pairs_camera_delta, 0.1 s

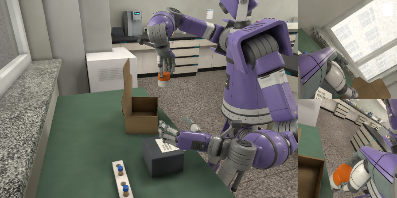R 73 -121 1013, 1 92 39, 46 -36 82, 49, tips 16 16 124, 21 80 126, 4 79 125, -12 74 122. L 84 76 711, -41 -43 80, 91 -17 38, 76, tips 15 -1 125, 21 -93 126, 4 -92 126, -13 -93 121. Base. Camera 1455, -1 -92 -39

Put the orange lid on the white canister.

R: position x=+0 y=+0 z=+0 grip=-15 thumb thumb_x=+2 thumb_y=+29 thumb_z=-7 index index_x=+0 index_y=-17 index_z=-3 middle middle_x=+1 middle_y=-12 middle_z=-3 ring ring_x=+0 ring_y=+0 ring_z=+0 | L: position x=+0 y=+0 z=+0 grip=-1 thumb thumb_x=+0 thumb_y=-1 thumb_z=+0 index index_x=+0 index_y=+0 index_z=+0 middle middle_x=+0 middle_y=+0 middle_z=+0 ring ring_x=+0 ring_y=+0 ring_z=+0 | base forward=+0 left=-2 turn_left=-0.4
